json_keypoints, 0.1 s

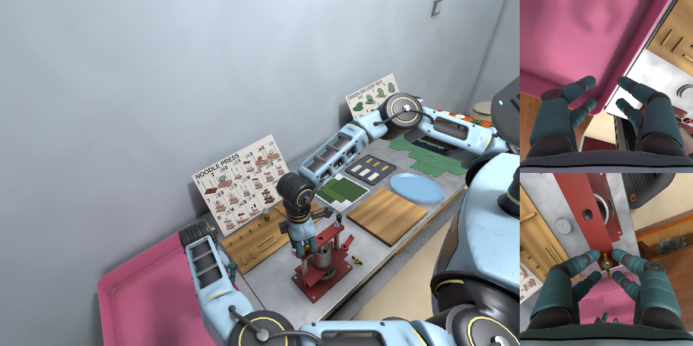R 419 128 226, -1 0 -100, -81 59 1, 15, tips 18 -16 131, 19 15 130, -19 16 131, -19 -15 131. L 564 330 175, 0 0 -100, 18 -98 0, 28, tips 18 22 131, 19 -22 131, -19 -23 131, -19 23 131. Base. Camera 161 458 832, 59 -53 -61, -75 -64 -17
{"right": {"points": [419.3, 127.8, 345.6, 432.5, 117.9, 225.5, 404.5, 138.1, 225.7], "thumb": [18.2, -15.7, 131.0], "index": [18.6, 15.1, 130.5], "middle": [-18.6, 16.4, 130.8], "ring": [-18.6, -15.5, 130.9]}, "left": {"points": [563.8, 330.1, 295.1, 568.5, 306.1, 175.2, 560.0, 353.7, 175.1], "thumb": [18.3, 22.4, 130.8], "index": [18.6, -22.1, 131.0], "middle": [-18.6, -22.6, 130.8], "ring": [-18.6, 22.5, 130.9]}, "base": [0.0, 0.0, 0.000]}

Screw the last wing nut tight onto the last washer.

{"right": {"points": [418.7, 128.5, 362.9, 432.1, 118.5, 242.8, 403.8, 138.9, 243.0], "thumb": [18.2, -15.6, 131.1], "index": [18.6, 16.0, 130.6], "middle": [-18.6, 16.4, 130.6], "ring": [-18.6, -16.0, 130.7]}, "left": {"points": [563.8, 330.2, 295.0, 568.5, 306.2, 175.1, 560.0, 353.9, 174.9], "thumb": [18.3, 21.9, 130.8], "index": [18.6, -22.0, 130.9], "middle": [-18.6, -22.4, 130.8], "ring": [-18.6, 23.0, 130.9]}, "base": [0.0, 0.1, 0.000]}
